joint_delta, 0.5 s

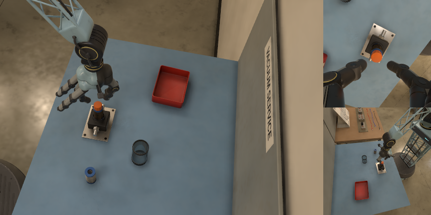R joints -29 40 -25 112 29 34 158, 662 99 1004, 0 0 -100, -99 -11 0, 42, tips 0 -34 176, 30 124 157, 0 31 178, -30 123 159. Torso joints 643. Camera 675 -633 2078, 16 52 -84, 98 -15 10

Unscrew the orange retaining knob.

R515527518497517475484499t500501500i500501500m500500499r500502498
